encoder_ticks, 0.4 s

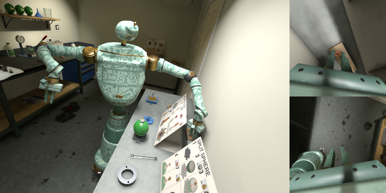R joints 59 94 -69 135 -144 89 11, 335 -423 222, 29 -18 -94, 12 -97 22, 19. L joints 80 72 -122 69 -91 57 -79, 367 584 32, 0 0 -100, -84 -54 0, 19. Torso joints 466. Base. Camera 1116 62 733, -88 13 -47, 7 99 14
2725,3118,1259,3587,415,3065,2178,19,2960,2866,666,2838,1009,2691,1154,19,466,0,0,2048

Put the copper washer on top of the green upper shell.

2725,3118,1259,3587,415,3065,2178,19,3107,2959,679,2951,869,2862,1147,0,466,0,0,2048
